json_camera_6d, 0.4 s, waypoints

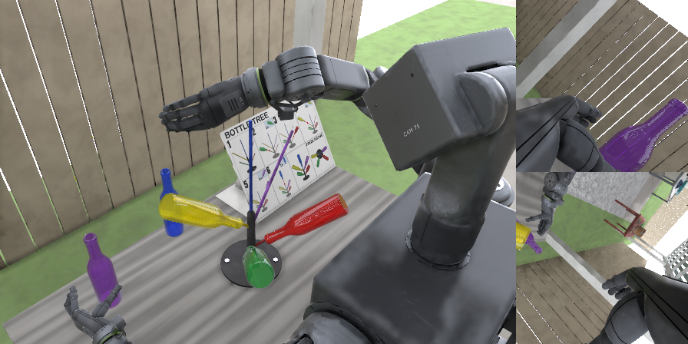R -120 -110 707, -78 -18 60, -54 67 -50, 81, tips 13 -11 103, 18 89 104, 3 90 105, -10 90 102, -24 88 86. L -366 265 916, -7 -59 80, 100 -4 6, 81, tips 13 10 103, 18 -89 104, 3 -90 105, -11 -90 102, -24 -88 86. Base. Camera 876, 1 -80 -60
{"right": {"position": [-0.120, -0.110, 0.707], "rotation": [0.319, 0.716, 0.621, -0.544, 0.675, -0.499], "gripper": 0.081, "thumb": [0.013, -0.011, 0.103], "index": [0.018, 0.089, 0.104], "middle": [0.003, 0.090, 0.105], "ring": [-0.010, 0.090, 0.102], "little": [-0.024, 0.088, 0.086]}, "left": {"position": [-0.366, 0.265, 0.916], "rotation": [0.007, -0.804, -0.595, 0.998, -0.036, 0.061], "gripper": 0.081, "thumb": [0.013, 0.010, 0.103], "index": [0.018, -0.089, 0.104], "middle": [0.003, -0.090, 0.105], "ring": [-0.011, -0.090, 0.102], "little": [-0.024, -0.088, 0.086]}, "base": [0.000, 0.000, 0.000]}

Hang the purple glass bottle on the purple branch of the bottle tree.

{"right": {"position": [-0.120, -0.110, 0.706], "rotation": [0.319, 0.716, 0.621, -0.544, 0.675, -0.499], "gripper": 0.081, "thumb": [0.013, -0.011, 0.103], "index": [0.017, 0.089, 0.104], "middle": [0.003, 0.090, 0.105], "ring": [-0.010, 0.090, 0.102], "little": [-0.024, 0.088, 0.086]}, "left": {"position": [-0.370, 0.247, 0.941], "rotation": [0.007, -0.804, -0.594, 0.997, -0.042, 0.067], "gripper": 0.081, "thumb": [0.013, 0.006, 0.104], "index": [0.018, -0.084, 0.105], "middle": [0.003, -0.085, 0.105], "ring": [-0.011, -0.085, 0.102], "little": [-0.024, -0.085, 0.088]}, "base": [0.000, 0.000, 0.000]}
